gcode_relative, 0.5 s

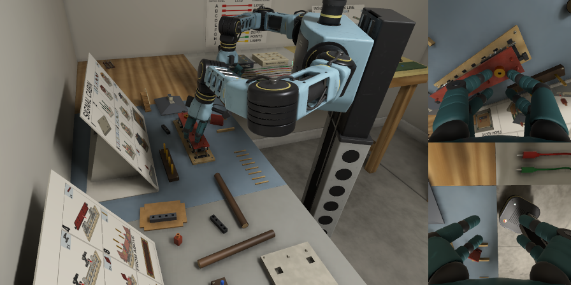R 364 -178 100, 0 0 -100, -89 -46 0, 57, tips 19 -37 119, 19 36 119, -19 36 119, -19 -36 119. L 427 195 70, 23 -3 -97, 12 99 0, 22, tips 19 19 131, 19 -19 131, -19 -19 131, -19 19 131. Base. Camera 282 959 588, 8 -81 -58, -99 -13 4

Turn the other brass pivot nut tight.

T1 G91 G1 X0.0 Y0.0 Z0.0 A0.0 B0.0 C0.0 S56.6
T2 G91 G1 X0.2 Y1.8 Z-1.7 A0.1 B0.0 C7.3 S22.5
